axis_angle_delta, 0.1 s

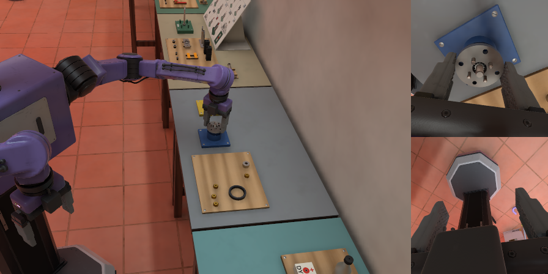R 343 -106 244, 0 0 -100, 0 -100 0, 94. L 356 607 60, 0 0 -100, 100 4 0, 61. Camera 863 -378 956, -37 66 -65, 84 53 7

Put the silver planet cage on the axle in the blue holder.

right position: 0.0 0.0 0.0
left position: 0.0 0.0 -0.5; rotation: 0.73 -0.66 -0.19 0.1; gripper: 5.3
